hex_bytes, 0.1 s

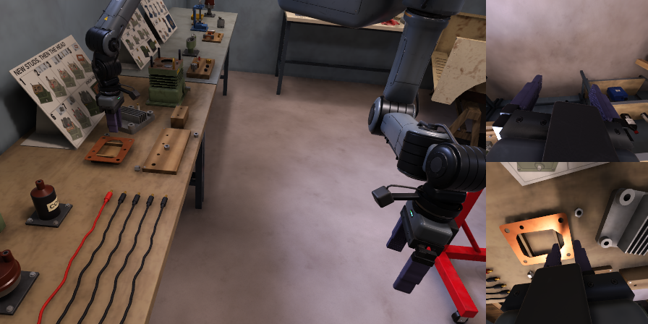R -394 601 1043, 0 100 0, 5 0 100, 28. L 324 480 408, -11 99 -6, -26 -9 -96, 94. Base. Camera 673, 5 57 82, 100 -8 0

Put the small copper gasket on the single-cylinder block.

800800855800800800B32800800800800800800000800800800
